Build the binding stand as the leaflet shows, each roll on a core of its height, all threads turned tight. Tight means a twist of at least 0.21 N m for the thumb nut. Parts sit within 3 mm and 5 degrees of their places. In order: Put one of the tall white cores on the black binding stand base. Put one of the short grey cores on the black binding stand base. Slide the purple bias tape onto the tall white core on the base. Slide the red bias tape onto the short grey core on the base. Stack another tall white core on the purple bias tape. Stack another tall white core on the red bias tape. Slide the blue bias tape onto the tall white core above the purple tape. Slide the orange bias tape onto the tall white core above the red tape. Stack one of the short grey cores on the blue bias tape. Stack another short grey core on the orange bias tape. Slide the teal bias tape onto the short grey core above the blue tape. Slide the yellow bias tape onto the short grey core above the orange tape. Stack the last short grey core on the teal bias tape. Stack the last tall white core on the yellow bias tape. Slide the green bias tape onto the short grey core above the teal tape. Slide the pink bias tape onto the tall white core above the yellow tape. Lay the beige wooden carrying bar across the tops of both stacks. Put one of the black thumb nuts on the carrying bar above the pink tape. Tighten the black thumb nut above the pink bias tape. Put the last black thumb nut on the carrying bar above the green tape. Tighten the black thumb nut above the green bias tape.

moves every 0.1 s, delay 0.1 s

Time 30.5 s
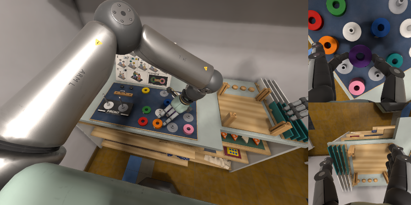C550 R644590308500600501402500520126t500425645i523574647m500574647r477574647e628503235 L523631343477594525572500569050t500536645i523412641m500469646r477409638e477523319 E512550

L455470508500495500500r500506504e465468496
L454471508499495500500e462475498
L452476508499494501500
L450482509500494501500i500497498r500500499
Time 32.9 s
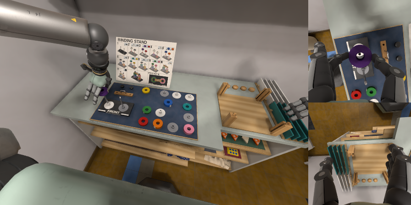C550 R644590308500600501402500520126t500425645i523574647m500574647r477574647e629503235 L430612362470594516546499589050t500536645i523415642m500469646r477422645e401510308 E512550

L499532498e500521513
L499538499e498529516
L499537500e498529514
L500530500e498527511
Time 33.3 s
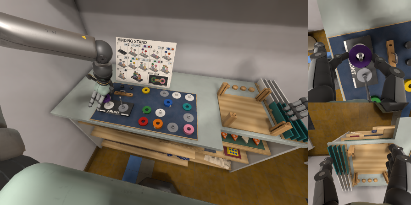C550 R644590308500600501402500520126t500425645i523574647m500574647r477574647e629503235 L429627362469594516546500589050t500536645i523414642m500469646r477422645e401518313 E512550

L500522498e497521507
L499516498
L500513499
L500512499e500511504
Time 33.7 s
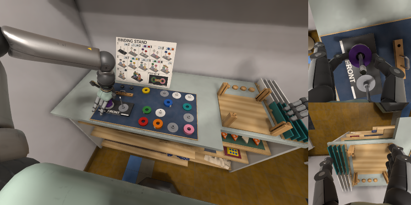C550 R644590308500600501402500520126t500425645i523574647m500574647r477574647e629503235 L430637362469594516546500589050t500536645i523414642m500469646r477422645e401527317 E512550

L499507499
L499502499
hold
hold
Lt500491499m500513498
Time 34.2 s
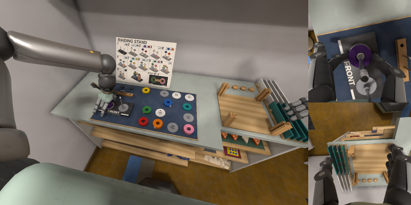C550 R644590308500600501402500520126t500425645i523574647m500574647r477574647e628503236 L430639362469594516546500589049t500536645i523414642m500469646r477422645e400530318 E512550

L499500499t500497500i500499500m500504500
Lt500501500m500499500
hold
Lt500501500i500500501
L499498499t500501500i500502501m500499500
L501490499t500503500i500499500m500497500r500498499
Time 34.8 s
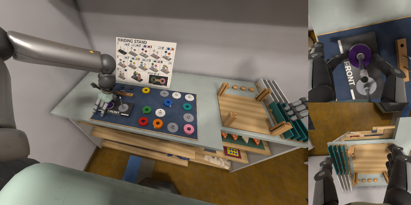C550 R644590308500600501402500520126t500425645i523574647m500574647r477574647e629503235 L430639361469594516546500589053t500538645i523414642m500467646r477422645e400530318 E512550

L504480497500501500500t500507500i500494496m500491500r500491495
L512471492500503500500t500509500i500490493m500489500r500483491
L521465487500505500500t500509500i500486490m500489500r500484490
L529465484500506500500t500506500i500491493r500488492e514477498
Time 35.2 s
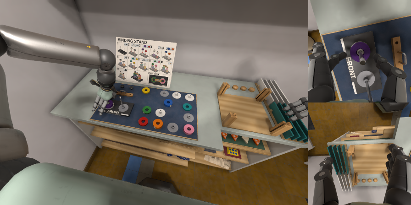C550 R644590308500600501402500520126t500425645i523574647m500574647r477574647e629503235 L434630359470594517549499587069t500544645i523411640m500458646r477410639e401523315 E512550

L532468482500507500500t500503500i500493494r500491493e521469497
L530473483500507500500i500494495e521472497
L528479484499507500500i500493494r500496497e520480499
L528494484499506500500r500498498e522492506
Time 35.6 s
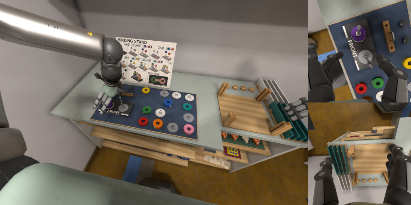C550 R644590308500600501402500520126t500425645i523574647m500574647r477574647e628503235 L446618353472594520557499582077t500548645i523403633m500453646r477400631e407514314 E512550

L530507484500506500500
L533517482500507500500r500499499
L536520480500508500500r500497497
L539521479500508500500
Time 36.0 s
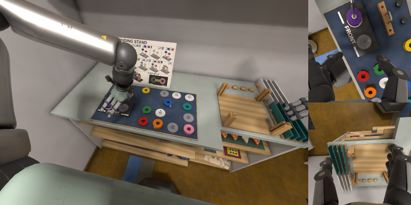C550 R644590308500600501402500520126t500425645i523574647m500574647r477574647e629503236 L460619346474594523565500576078t500548645i523398629m500453646r477400632e418513318 E512550

L539521479500508499500
L535521480500507499500e540511510
L531519482500507500500
L523513487499505500500
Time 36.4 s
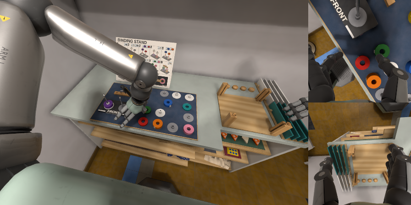C550 R644590308500600501402500520126t500425645i523574647m500574647r477574647e628503235 L477629337477594526573500568078t500548645i523397629m500453646r477400631e435517324 E512550

L515508492500503499500
L506504496500502499500
hold
hold
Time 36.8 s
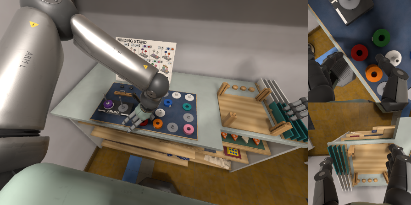C550 R644590308500600501402500520126t500425645i523574647m500574647r477574647e628503235 L484633334478594527577500564078t500548645i523397629m500453646r477400631e444520326 E512550

hold
L499505499t500499500m500502500r500498498
L499511500t500496500m500506500
L499515500
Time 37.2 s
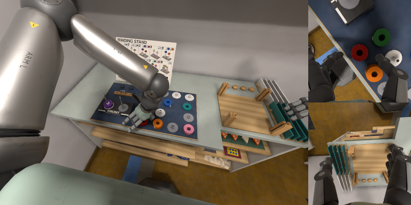C550 R644590308500600501402500520126t500425645i523574647m500574647r477574647e628503235 L485634334478594526577500564077t500548645i523397629m500453646r477400631e444520326 E512550

L499517500m500505500
L499515500t500498500m500505500
L500510500t500497500m500505500
L499506499t500496500m500505500
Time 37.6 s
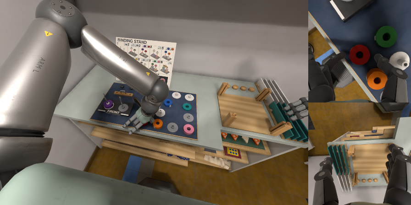C550 R644590308500600501402500520126t500425645i523574647m500574647r477574647e628503235 L485642334478594526577500564066t500545645i523397629m500461646r477400632e446526328 E512550

L499503499t500496500m500505500
L499501499t500495500m500505500
L499501499t500495500m500505500
Lt500495500m500505500
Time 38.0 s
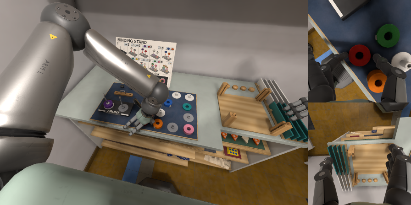C550 R644590308500600501402500520126t500425645i523574647m500574647r477574647e628503235 L485643334478594526577500564058t500541645i523397629m500466646r477400632e447527328 E512550

Lt500495500m500505500
Lt500499500m500501500
L499497500t500496499i500501501m500506499r500498498
L497489500t500492498i500506505m500513497r500501501
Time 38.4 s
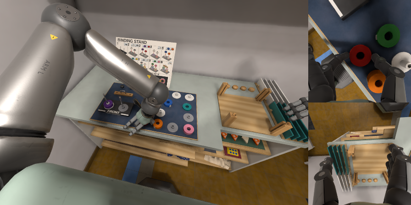C550 R644590308500600501402500520126t500425645i523574647m500574647r477574647e628503235 L485643334478594526577500564052t500538645i523397629m500468647r477400632e447527328 E512550

L495479502t500489498m500517496r500504503
L487468507i500506505r500506505e480475491
L479461513500502500500t500488498i500506505m500517496r500506505
L473460518500503500500i500507505r500507505
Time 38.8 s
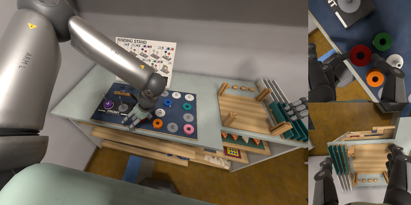C550 R644590308500600501402500520126t500425645i523574647m500574647r477574647e628503235 L481633336478594527577500563049t500537645i523404634m500470646r477405636e441521326 E512550

L469463521500503500500i500507505r500505503
L466466522500503500500i500507504
L465470523500502500500i500507504r500499499
L464478525500502500500i500507504e463494484
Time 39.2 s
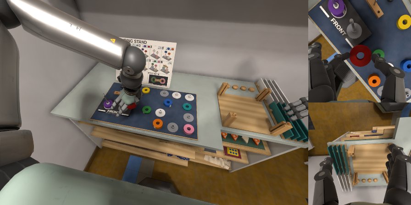C550 R644590308500600501402500520126t500425645i523574647m500574647r477574647e628503235 L467617346480594528580500559049t500536645i523412640m500470646r477415642e422511319 E512550

L465488524500503500500i500507503e469499487
L472495519
L481498513i500504502
L491499506
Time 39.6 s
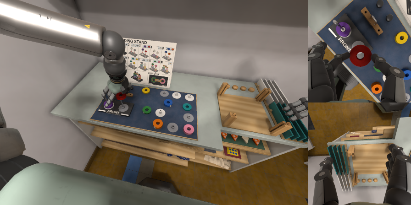C550 R645590308500600501402500520126t500425645i523574647m500574647r477574647e629503235 L454613356481594528582500557049t500536645i523420644m500470646r477416643e407511312 E512550

hold
hold
hold
L498509498
